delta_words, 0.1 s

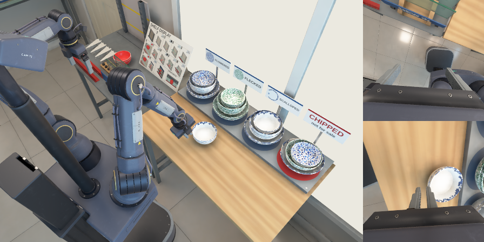R -20 988 716, 22 96 19, 72 -29 63, 13. L -492 701 906, 0 100 0, 83 0 -56, 110. Base. Camera 1084, -4 78 63, 100 5 0

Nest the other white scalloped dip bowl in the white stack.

R right 23 down 9 away 1 tipaway 0 L right 0 tipaway 0 B500500500
